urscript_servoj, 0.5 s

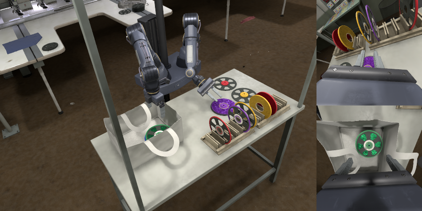R joints 21 20 -11 76 -14 75 -114, 433 -495 207, 0 0 -100, 100 -7 0, 103. L joints -57 62 -14 100 76 -47 -74, 534 -100 97, 88 7 -47, -22 -83 -52, 26. Torso joints 520. Base. Camera 1232 -1085 1051, -62 47 -63, 67 73 -11
servoj([0.3701, 0.3414, -0.1887, 1.3196, -0.2411, 1.3063, -1.9979]) # right
rq_move(16) # right
servoj([-0.9894, 1.0837, -0.2414, 1.7407, 1.3181, -0.8232, -1.2981]) # left
rq_move(196) # left
set_torso([0.520])
set_base([0.000, 0.000, 0.0000])

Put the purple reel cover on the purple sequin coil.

servoj([-0.8569, 1.0617, -0.1979, 1.7146, 0.9853, -0.7613, -0.8101]) # left
set_base([0.000, 0.000, 0.0001])
